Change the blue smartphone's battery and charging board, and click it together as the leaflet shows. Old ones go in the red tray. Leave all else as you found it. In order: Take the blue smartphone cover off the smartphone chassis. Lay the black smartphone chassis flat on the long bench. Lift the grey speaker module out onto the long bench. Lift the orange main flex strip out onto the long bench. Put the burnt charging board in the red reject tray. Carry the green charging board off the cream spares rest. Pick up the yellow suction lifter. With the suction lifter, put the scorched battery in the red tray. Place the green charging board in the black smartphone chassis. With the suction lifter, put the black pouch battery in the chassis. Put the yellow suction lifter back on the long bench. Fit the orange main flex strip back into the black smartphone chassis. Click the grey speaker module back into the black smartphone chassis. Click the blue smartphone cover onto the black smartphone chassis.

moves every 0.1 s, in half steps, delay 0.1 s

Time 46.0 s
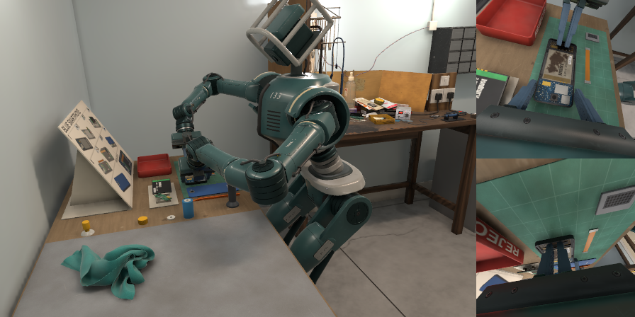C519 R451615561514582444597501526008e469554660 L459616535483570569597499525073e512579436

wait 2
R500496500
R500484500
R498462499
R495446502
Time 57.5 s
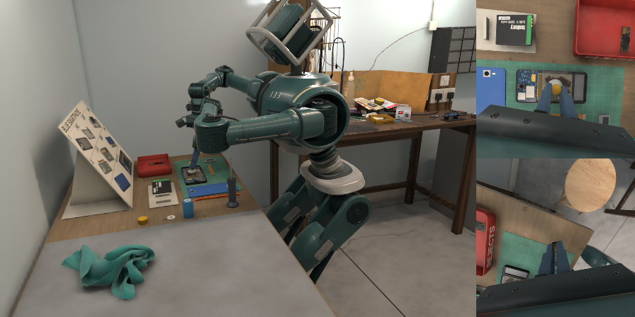C519 R458606600499600501564500577006e481548671 L455611548466594496491501600017e481562475

R500500500499460497500 L501514498
R500500500501458498500 L500508500
R498500499500458500500
R498500499498458499500
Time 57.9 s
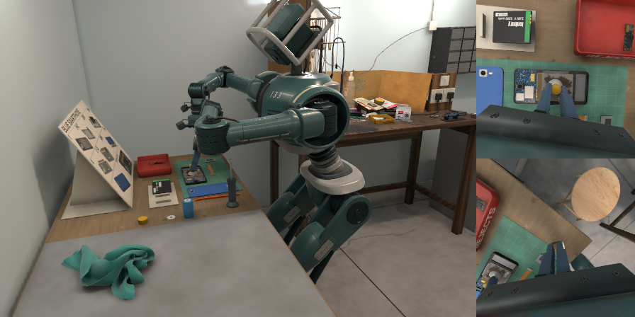C519 R458606600500600500543500590006e481548671 L455612548466594497492501600017e481563475

R500500500498458499500e504496501
R500500500500458500500 L500502500
R500498500500458500500 L500496500
R500498500498460499500 L500488500
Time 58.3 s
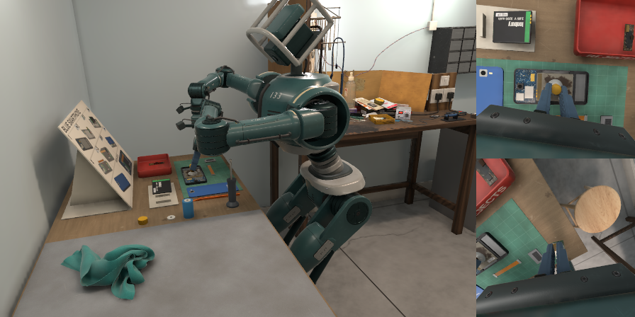C519 R458606600500600500511500599006e482548671 L455612548466594496491501600017e481563475

R500500500498464499500 L500478500
R500500500501474498500 L500470500
R500500500501484498500 L500468500
R500500500500490500500 L500480500e501480498
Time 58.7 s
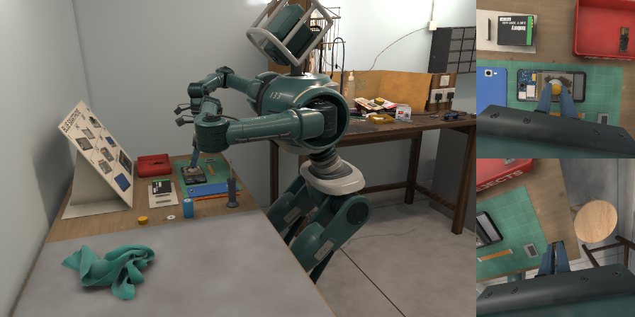C519 R458606600501600500480501598006e482549671 L455608548466594496492501600017e481561475

R500500500499492502500 Le500492500
hold
hold
hold
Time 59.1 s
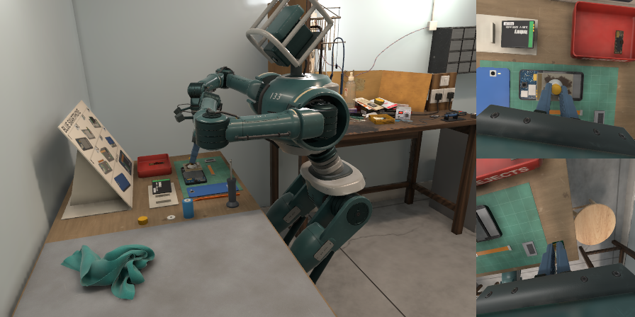C519 R458606600500600499474501597006e482549671 L455605548467594496492501600017e481559475

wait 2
L488484504
L472470511
L447478523
L422492531
